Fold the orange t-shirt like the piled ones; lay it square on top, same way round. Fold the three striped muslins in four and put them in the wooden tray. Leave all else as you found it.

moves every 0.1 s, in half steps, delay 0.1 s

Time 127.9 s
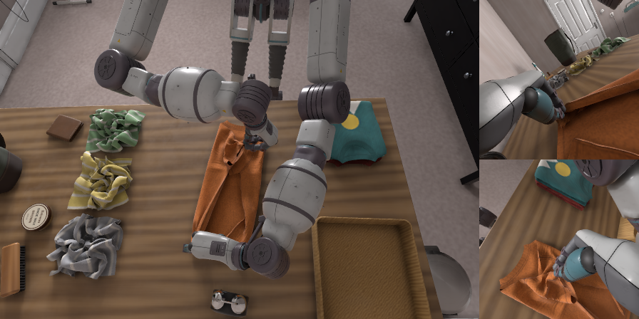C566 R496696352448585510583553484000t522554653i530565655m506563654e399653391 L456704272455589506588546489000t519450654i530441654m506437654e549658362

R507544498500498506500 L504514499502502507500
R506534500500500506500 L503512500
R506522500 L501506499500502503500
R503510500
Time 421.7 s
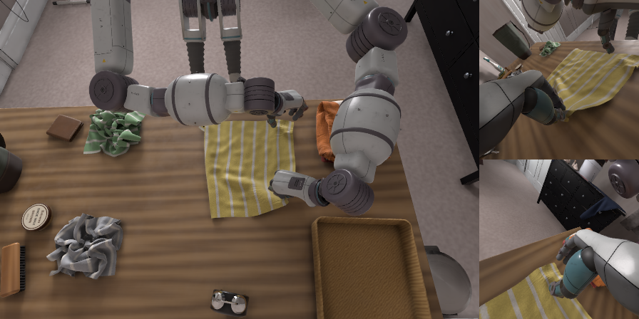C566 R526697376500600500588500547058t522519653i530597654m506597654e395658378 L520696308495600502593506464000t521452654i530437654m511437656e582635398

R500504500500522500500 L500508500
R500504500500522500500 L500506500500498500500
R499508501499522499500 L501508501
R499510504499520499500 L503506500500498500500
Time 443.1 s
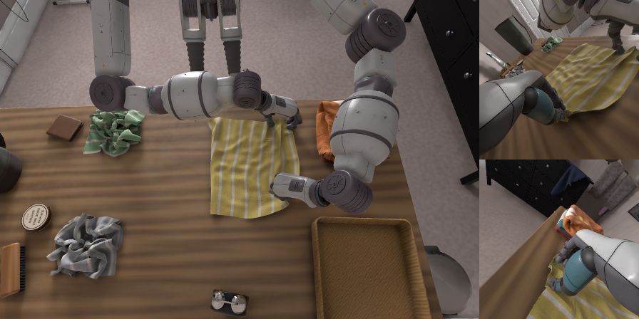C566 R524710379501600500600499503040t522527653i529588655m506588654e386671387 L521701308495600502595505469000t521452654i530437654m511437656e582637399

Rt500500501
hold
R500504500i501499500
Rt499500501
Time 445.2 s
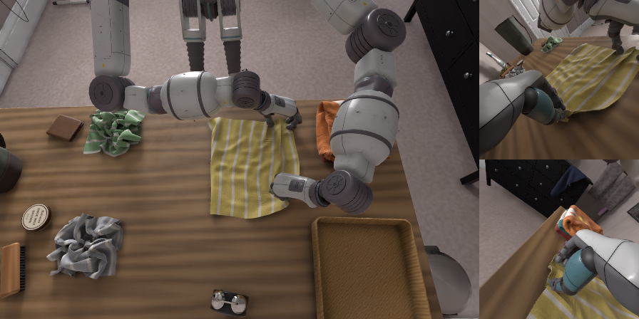C566 R524710379502600500600498503041t521527653i530589655m506589654e385671387 L521701308495600502595505469000t521452654i530437654m511437656e582637399

R501484499t500501500
R501482501t500502500
R500482500
R500482500
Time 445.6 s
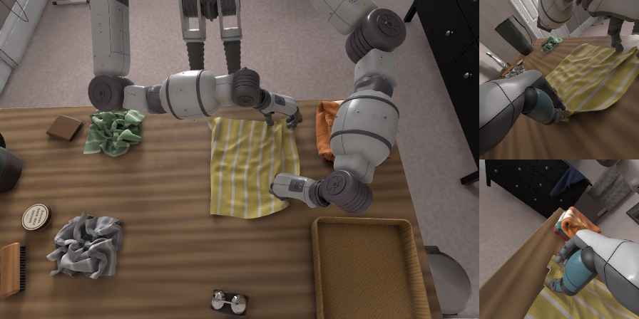C566 R524707379502600500600498503042t521526653i530589655m506589654e385670386 L521701308495600502595505469000t521452654i530437654m511437656e582637399

R500482500
R500484500
R500482500
R500482500
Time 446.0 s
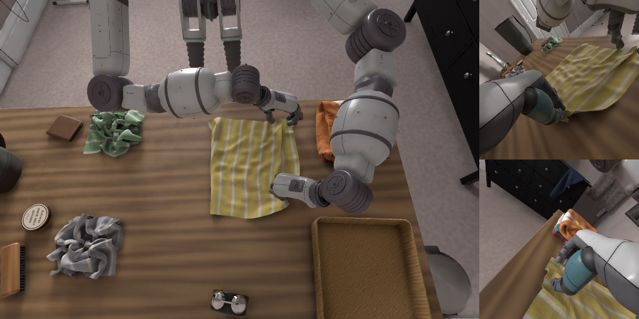C566 R524704379502600500600498503041t521527653i530589655m506589654e386669385 L521701308495600502595505469000t521452654i530437654m511437656e582637399

R500484500
R500486500
R500490500
R500492500
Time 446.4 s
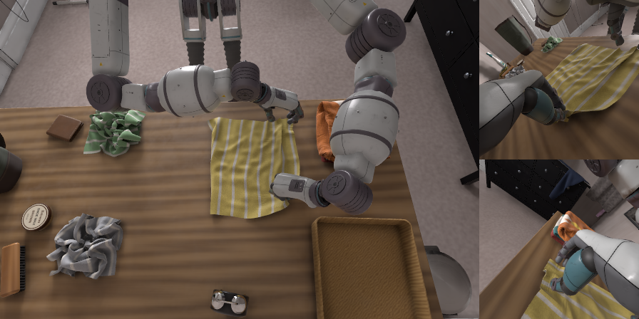C566 R524700379502600500600498503041t521527653i530589655m506589654e386668384 L521701308495600502595505469000t521452654i530437654m511437656e582637399

R500496500
hold
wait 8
R500504500t500498500i500502500m500502500
R500510500t500496500i500504500m500504500
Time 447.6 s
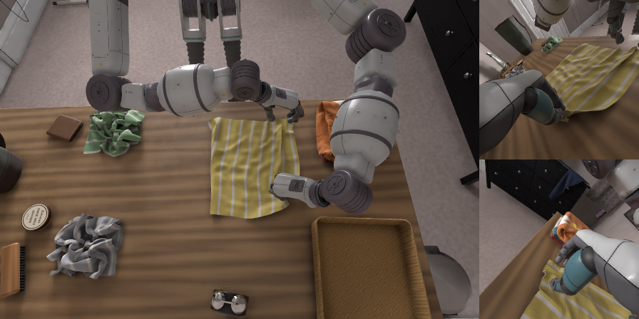C566 R524699379502600500600498503041t521527653i530589655m506589654e386667384 L521701308495600502595505469000t521452654i530437654m511437656e582637399

R499516501m500503500
R500520503
R500522503
R501520501
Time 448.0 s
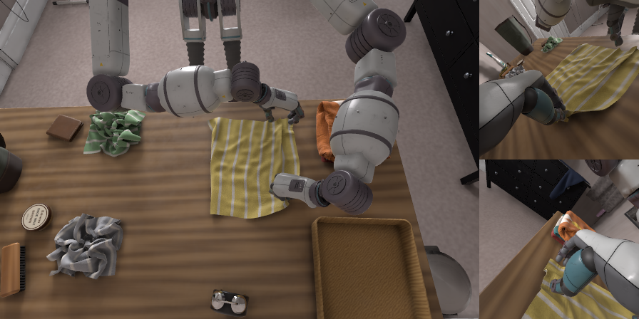C566 R524702379502600500600498503048t521524653i530592655m506592654e386668385 L521701308495600502595505469000t521452654i530437654m511437656e582637399

R501516501500500503500
R501512501
R500508500
hold
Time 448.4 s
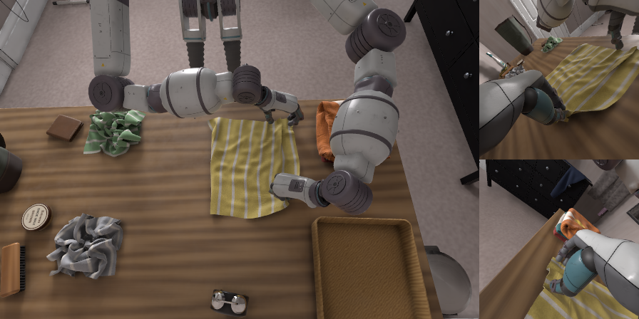C566 R524705380501600500600499503048t521524653i530592655m506592654e386670386 L521701308495600502595505469000t521452654i530437654m511437656e582637399

hold
hold
R501504501
R501510501
R500518503
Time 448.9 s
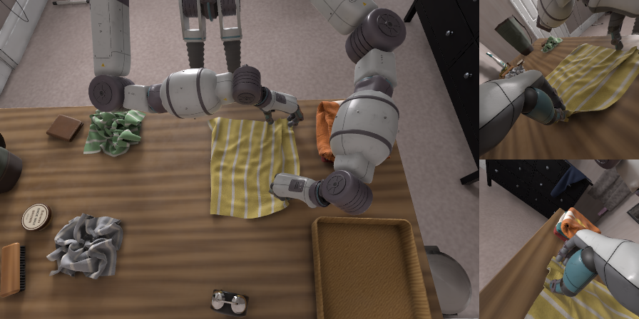C566 R524705380501600500600499503048t521524653i530592655m506592654e386670386 L521701308495600502595505469000t521452654i530437654m511437656e582637399

R499524501500500497500
R500526503
R499524501
R499520501
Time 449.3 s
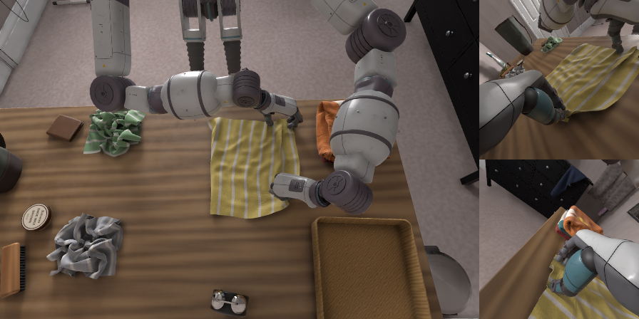C566 R524710380502600500600498503048t521524653i530592655m506592654e385672388 L521701308495600502595505469000t521452654i530437654m511437656e582637399

R500516500
R500510500
R500508500t502500501i499500500
hold
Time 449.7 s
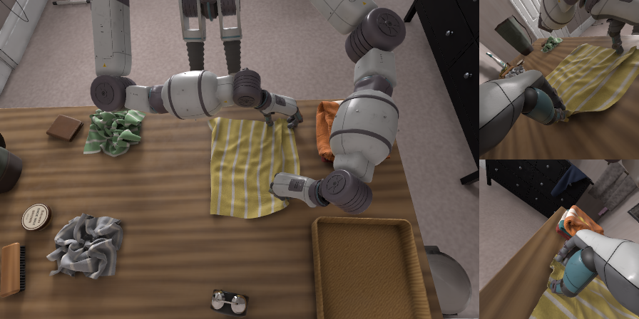C566 R524710380501600500600499503048t520523653i530592655m506592654e386672387 L521701308495600502595505469000t521452654i530437654m511437656e582637399

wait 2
Rt502501500
Rt503501500i501500500
Rt502503500i501498500m500498500
R500506500t501505500i500495500m500495500
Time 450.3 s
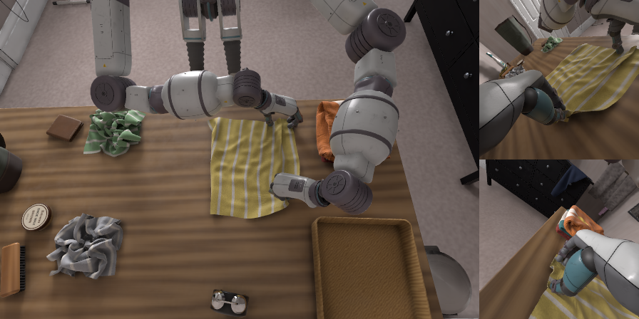C566 R524710380501600500600499503048t520524653i530592655m506592654e386672387 L521701308495600502595505469000t521452654i530437654m511437656e582637399

hold
R500506500t501505500i500495500m500495500
Rt501505500i500495500m500495500
Rt501505500i500495500m500495500
